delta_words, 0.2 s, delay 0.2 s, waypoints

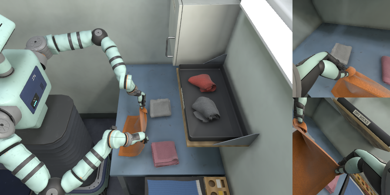R -36 902 458, 24 96 14, 93 -27 26, 0, tips 13 34 106, 18 43 106, 3 41 106. L -43 905 675, 10 85 -51, -53 -39 -75, 0, tips 15 -31 105, 18 -43 106, 3 -41 104. Base. Camera 1072, -2 77 63, 100 2 0

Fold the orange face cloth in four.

R right 26 down 17 away 1 tipnear 1 ccw 1 tipleft 2t503533484i497478489m501489493 L right 27 down 14 away 2 tipaway 1 ccw 1 tipright 2t501470486i498519491m501506496 B500500500
